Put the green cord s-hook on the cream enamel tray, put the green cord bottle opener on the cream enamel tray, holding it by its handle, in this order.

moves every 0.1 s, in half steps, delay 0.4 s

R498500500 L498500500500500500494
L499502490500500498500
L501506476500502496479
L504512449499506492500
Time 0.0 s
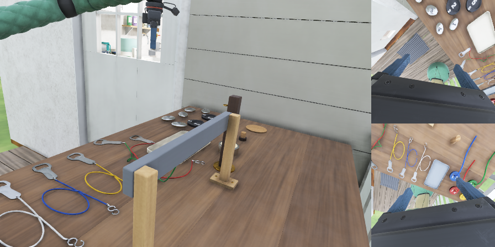C519 R432501320500600500512500401110e350470228 L470512503500600500512500401110e360475562

L507518421497508488484e522500483
L510522398496510482500e526500479
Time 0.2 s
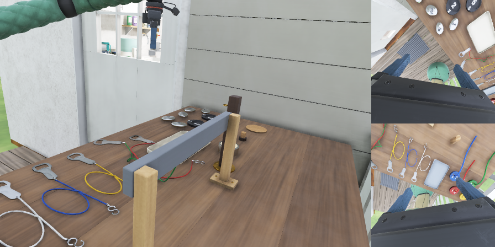C519 R433501320500600500512500401110e350470228 L470512503500600500512500401104e360475562

L511522392495512478484e529502476
L512524394495514478500e530506478
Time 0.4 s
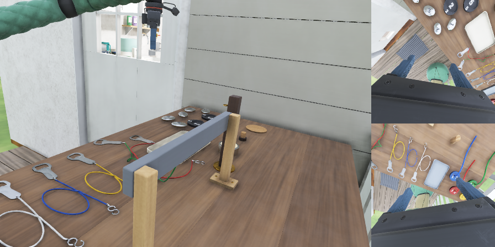C519 R433501320500600500512500401110e350470228 L470513497503600500510499401089e361475561

R496498500 L511524388493514477486e535506474
L511524390493514475500e533506474
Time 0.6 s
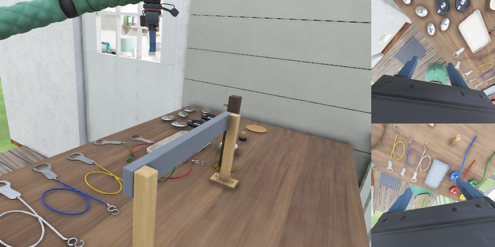C519 R433501320500600500512500401110e350470228 L472515486509600498507497400073e364475559

L513522392495516474500e535508472
L513520390495516472500e537508469
